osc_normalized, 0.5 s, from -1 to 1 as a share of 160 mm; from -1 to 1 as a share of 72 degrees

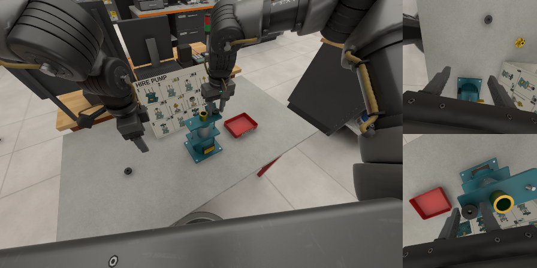R 524 -112 232, 0 0 -100, -26 97 0, 40. L 395 151 258, 0 0 -100, 97 26 0, 76. Base. Head -6 53. Camera 124 -8 608, 60 -7 -79, -11 -99 0

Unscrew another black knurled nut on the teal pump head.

[0.000, -0.003, -0.004, 0.006, -0.001, -0.004, 0.65, 0.000, 0.000, 0.000, 0.000, 0.000, 0.000, -0.37, 0.000, 0.000, 0.000, 0.000, 0.000]
